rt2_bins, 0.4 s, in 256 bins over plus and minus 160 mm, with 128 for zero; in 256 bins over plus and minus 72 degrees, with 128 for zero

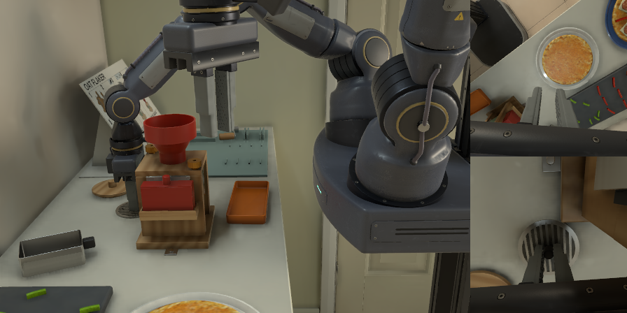R 566 -33 856, -1 -1 -100, -7 100 0, 13. L 341 350 1142, 0 0 -100, 64 77 0, 19. Base. Camera 288 909 1304, 5 -94 -34, -100 -4 -4

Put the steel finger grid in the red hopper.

0 127 128 133 128 128 128 234 128 128 128 128 128 128 211 128 128 128
